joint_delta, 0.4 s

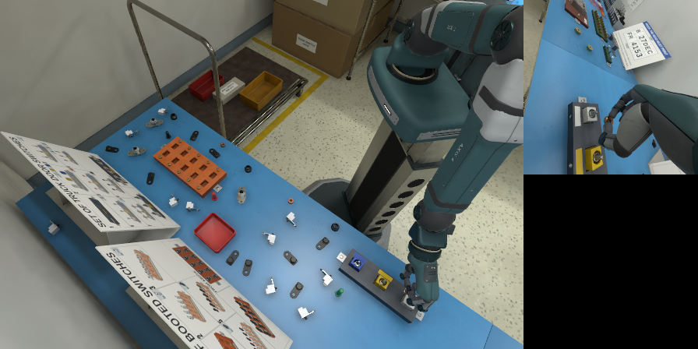R joints -76 53 114 -26 -15, 183 519 76, 17 3 -99, 3 100 3, 5, tips 18 32 107, 18 59 108, 7 45 65. Torso joints 857. Base. Camera 579 613 870, -10 -52 -85, -99 15 2

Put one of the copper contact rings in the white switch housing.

R479535459502500496t500502499i501496498m500500500 B500500500
